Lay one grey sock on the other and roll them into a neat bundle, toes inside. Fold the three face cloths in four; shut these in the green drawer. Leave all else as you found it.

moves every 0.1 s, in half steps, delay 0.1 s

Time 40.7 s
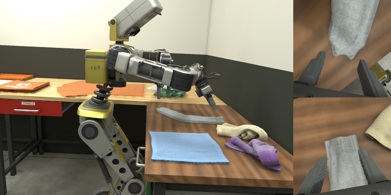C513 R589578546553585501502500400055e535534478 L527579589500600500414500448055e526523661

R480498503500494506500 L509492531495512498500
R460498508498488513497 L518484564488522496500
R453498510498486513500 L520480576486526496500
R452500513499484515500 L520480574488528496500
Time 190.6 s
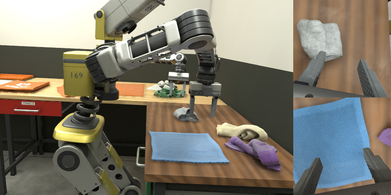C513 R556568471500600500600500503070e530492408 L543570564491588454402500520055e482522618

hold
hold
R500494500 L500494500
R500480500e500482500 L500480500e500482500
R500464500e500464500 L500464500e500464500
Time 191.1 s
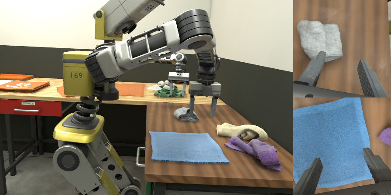C513 R556568471500600500600500503070e529491407 L543570563491588454402500520055e482522618

R500454500e500456500 L500454500e500456500
R500450500e497456499 L500450500e500456500
R500456500e498460501 L500456500e500460500
R500466500e500464500 L500466500e500466500
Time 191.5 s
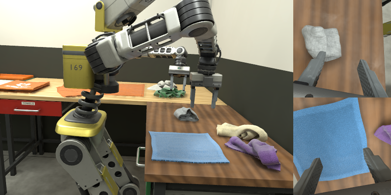C513 R556558471500600500600500503070e529482407 L543560563491588454402500520055e482513618

R500468500e502464499 L500468500e500464500
R500464500e503462501 L500464500e500460500
R500470500e503462501 L500470500e500460500
Le500478500
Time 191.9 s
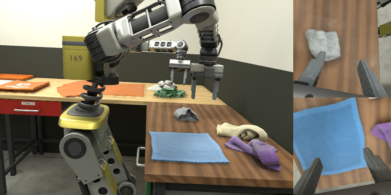C513 R556550471500600500600500503070e529474407 L543552563491588454402500520055e482505618

hold
L500500500
hold
hold
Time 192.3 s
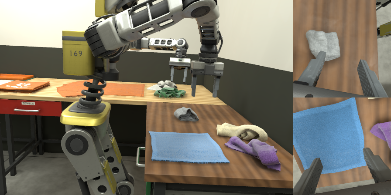C513 R556548471500600500600500503070e530472407 L543550563491588454402500520055e482502618

R493514488500500500497 L500510466506496500500
R488530473500500500494 L497522430512494498497
R485538467 L496526416513494500500
R484538468500500500497 L497524418513492500500
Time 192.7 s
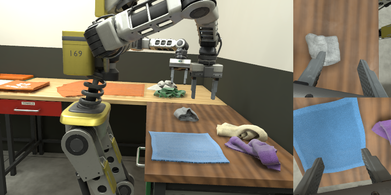C513 R555551468500600500600500503064e529473405 L543552556493590458402500518052e486503617

R484538470 L499524419512492498500
R486538469500500500497 L499524417512492498497e567500468
R486536469 L497524418514492497500e569502463
R484536468500500500497 L498524422514492497500e572510454
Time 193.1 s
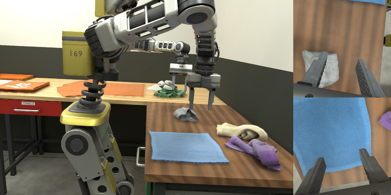C513 R551560461500600500600500503058e528477399 L542558538495594466401499512049e499504612

R484536470 L496528422513492500500e575512444
R486538469500500500497 L496532422513492500497e573512438
R486538469e490526474 L497534424515492499500e572512430
R484536470500498500497e489536470 L498538426515492499500
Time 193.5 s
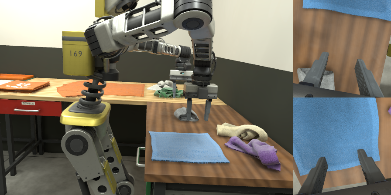C513 R548568454500600500600500503052e526481394 L542564520498597477400500506046e515506600

R484538470e485540467 L497540429515494499500
R488538473e488542475 L497542429515494501497
R489542476e490536480 L497544430515494501500
R490544480500500500495e492530486 L498546432515494499500
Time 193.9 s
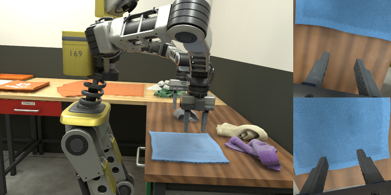C513 R545577448500600500600500504049e523489387 L541573504499599488400499501043e529510581

R491546486e496532491 L498552437515494499500
R492544490e497538493 L499556441513494500500
R493546492e498538494 L499562447
R493548492e502528499 L499562453502500499500
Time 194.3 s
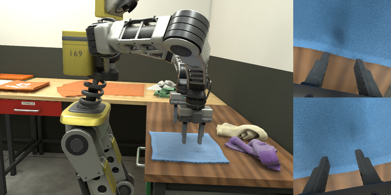C513 R543586445500600500600500504044e522497385 L540585490500600499400500497043e536516561

R496538495 L500546472
R499526498499500498497 L499528492
R501516502 L501518502
R500510500 L501512502
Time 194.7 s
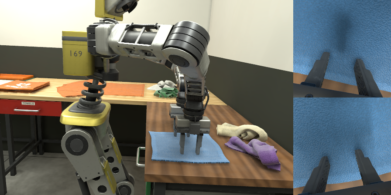C513 R542595443500600500600500504041e522501386 L540595483500600501400500497043e535522553

L500504500500500500497
R500504500 L500504500500500500496
hold
hold
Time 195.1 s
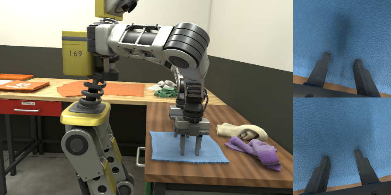C513 R542596444500600500600500504041e523502386 L540596483500600500400500497039e535522553

hold
hold
R500502500500500500494 L501504502500500500496
hold
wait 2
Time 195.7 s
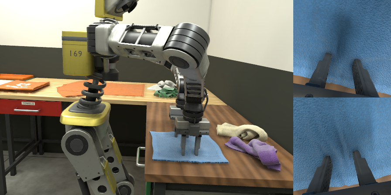C513 R542596444501600500600499504036e523502386 L540596483500600500400500497036e535522553

R500502500501500502493 L501504502500500500493
hold
hold
hold
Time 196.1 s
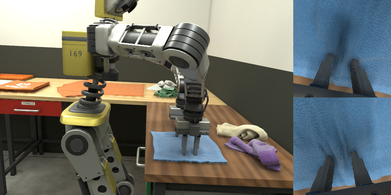C513 R542596444500600500600500504029e523502386 L540596483500600500400500497029e535522553

R499502498500500500495 L501504502500500500494
hold
hold
hold
R500504500500500500493 L501504502500500500494
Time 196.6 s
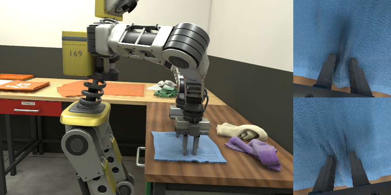C513 R542596444500600500600500504024e523502386 L540596483500600500400500497023e535522553

hold
hold
hold
R500502500500500500494 L500504500501498502493
hold
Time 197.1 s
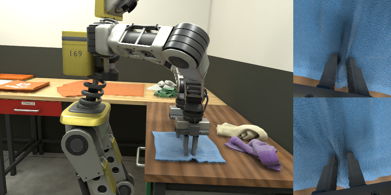C513 R542596444500600500600500504012e523502386 L540596483500600500400500497012e535522553

L501504502500500500500
hold
R499502498500500500496 L501504502500500500496
hold
hold
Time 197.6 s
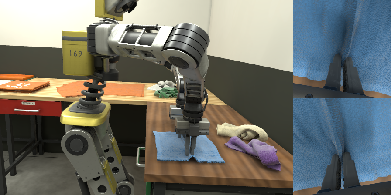C513 R542596444501600500600499504007e522502386 L540596483500600500400500497006e535523553

hold
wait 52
R504482499 L503482501
R506460500 L504462500
R507450502 L507450502
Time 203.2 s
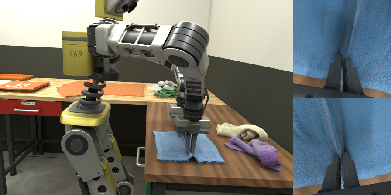C513 R542593443501600500600499503006e522501385 L541593483500600500400500496006e535522553

R509450501 L509450501
R513452500 L513452501
R515454501 L515452501
R518454502 L517454500
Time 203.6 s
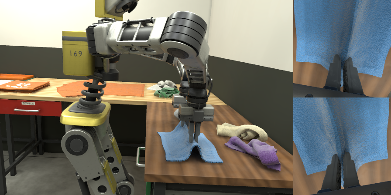C513 R545582444501600500600499504006e520496383 L543583484500600500400500496006e536516555

R522456500 L520456501
R525460499e503476507 L524458502
R529462502 L530460501
R532464501 L532466501
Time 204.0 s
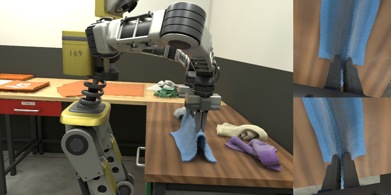C513 R550573444501600500600499504006e520492383 L548573484500600500400500496006e537511555

R537466501 L537468501
R539470500 L539470500
R541474502 L541474502
R543480501 L543478501
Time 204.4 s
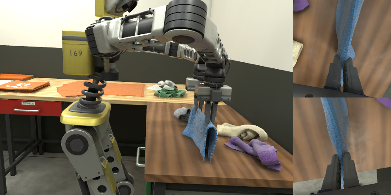C513 R558566444500600500600499504006e521489385 L556566484500600500400500496006e538507554

R546484502 L544484503
R546490502 L548490501e503488484
R548492501 L550494502e503488480
R549494501 L550494502
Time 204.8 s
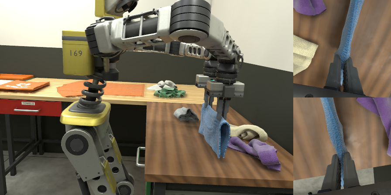C513 R568562445500600500600500504006e524488389 L566563484500600500400500496006e538505551

R548496501 L546496502
R529500502 L526500501
L509500501
hold
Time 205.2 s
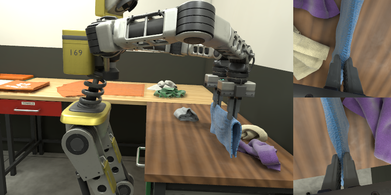C513 R576562445500600500600500504006e528489394 L574562485500600500400500496006e539504548

hold
hold
hold
hold
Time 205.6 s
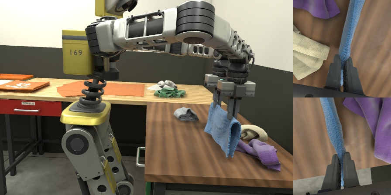C513 R576562445501600500600499504006e528489394 L574562485500600500400500496006e539504548

R502500499
hold
hold
hold
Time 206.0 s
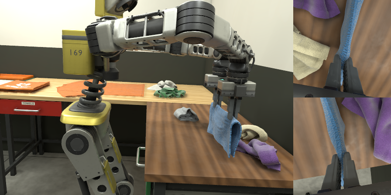C513 R576562445501600500600499504006e528489394 L574562485500600500400500496006e539504548

hold
hold
hold
hold
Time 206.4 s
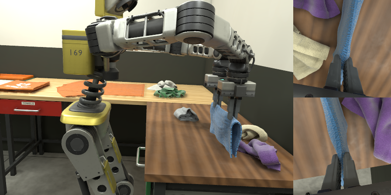C513 R576562445501600500600499504006e528489394 L574562485500600500400500496006e539504548

hold
hold
hold
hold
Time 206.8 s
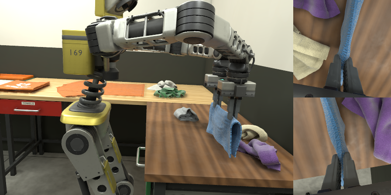C513 R576562445501600500600499504006e528489394 L574562485500600500400500496006e539504548

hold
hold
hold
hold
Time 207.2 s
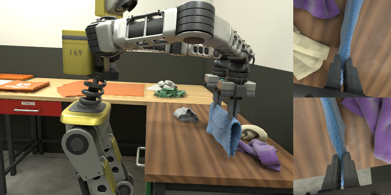C513 R576562445501600500600499504006e528489394 L574562485500600500400500496006e539504548

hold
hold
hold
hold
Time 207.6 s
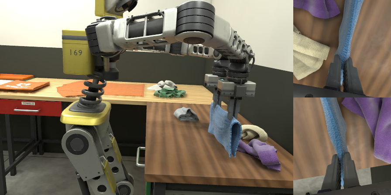C513 R576562445501600500600499504006e528489394 L574562485500600500400500496006e539504548

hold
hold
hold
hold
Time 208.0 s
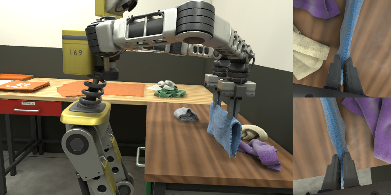C513 R576562445501600500600499504006e528489394 L574562485500600500400500496006e539504548

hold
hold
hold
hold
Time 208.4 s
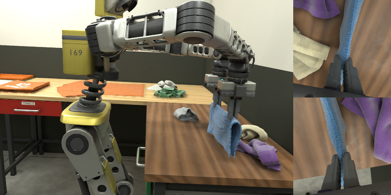C513 R576562445501600500600499504006e528489394 L574562485500600500400500496006e539504548

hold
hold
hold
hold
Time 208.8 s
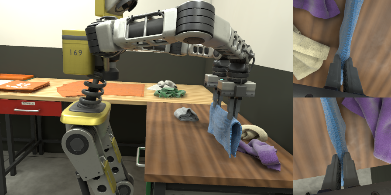C513 R576562445501600500600499504006e528489394 L574562485500600500400500496006e539504548

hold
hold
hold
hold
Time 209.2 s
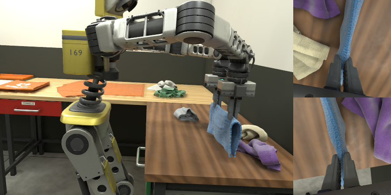C513 R576562445501600500600499504006e528489394 L574562485500600500400500496006e539504548

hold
R490514497500500496500 L489514500500500494500
R480528497500500489500 L478528500500500489500
R474532499499500485500e483500478 L474532499501500487500
R472530500499500485500 L472528500501500485495
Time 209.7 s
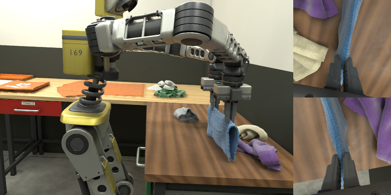C513 R573566445506600500600494504006e526489391 L571566485506600500400506496006e538505550

R470526499501500485500 L470526499501500485500
R467524497501500485495 L468524499501500485500e499500513
R465524498501500485500 L467524497501500485500
R468524499501500485500 L468524501501500485500
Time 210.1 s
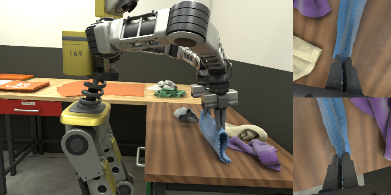C513 R566571444518598500598482504004e523490387 L564572484517598500402517497004e538507553

R470526499501500485500 L468526501501500485500
R470526499501500485500 L470526499501500485500
R470528499501500485500 L470528499501500485500
R470528499500500487500 L470528499501500487500
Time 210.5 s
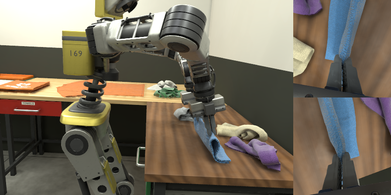C513 R559577444529596501596471503004e520493383 L557577484529596500404529497004e538509554

R470528499500500487500 L470528499501500487500
R471528498501500485500 L470528499501500485500
R470528499501500485500 L470528501501500485500
R470528499501500487500e488542490 L472528500501500487500e500512494
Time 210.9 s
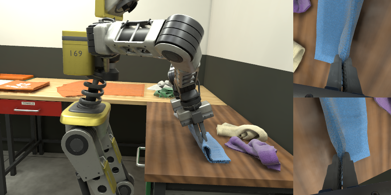C513 R552583444539592501592461503004e518498381 L551584484539592501408539497004e537513553

R471528498500500487500e488542492 L471528498501500487500
R471528498500500487500 L470528499501500487500
R470526499501500487500 L468526499501500487500
R470524499501500485500e484540491 L468524501501500487500
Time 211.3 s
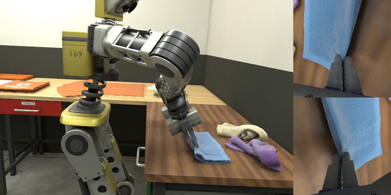C513 R546590444547588502588453503004e516507379 L544590484548588501412548497004e537517549

R467522497499500485500e478550491 L465522498501500487500
R467518497500500487500 L467518497500500487500
R480510499501500491500 L480510499
R494504500 L494504502501500497500
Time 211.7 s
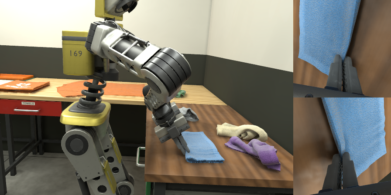C513 R539594443555583502583445503004e512516378 L537594483556583501417556497004e535523544

hold
L500500500
R500500500499500503510 L500500500499500503510
R497500499500500511500 L497500499500500511500
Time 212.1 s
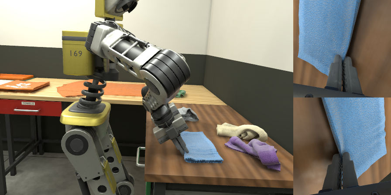C513 R538594443556583502583444503004e511517378 L537594483556583502417556497004e535523543

R494502500500500522517 L494502500500500522516
R489502500499500530500 L489502500499500530500
R483500500499500537508 L483502500499500537509
R483488500499500532500 L483488500499500532500
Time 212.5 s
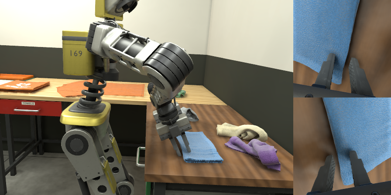C513 R537594443540592501592460503034e512513378 L536594483540591501409540497033e535522547

R487476499499500526500 L486476497500502528503
R499470485499500520500 L502472493500514522500
R515468473499500515503 L517472487501528515504
R520468469500498511500 L522474485502536512500
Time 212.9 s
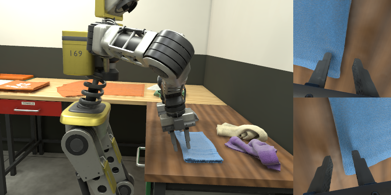C513 R535589441522597501597478504037e512507376 L534590482522598499402522504041e536520551

R520470469499498509500e478468482 L522476485502536512503e503488501
R522470468499498509500 L520478486502536512500e505476496
R522470468500498511503 L518482485502536512500e507470489
R524470467499498509500 L519486482503536507500e504482488
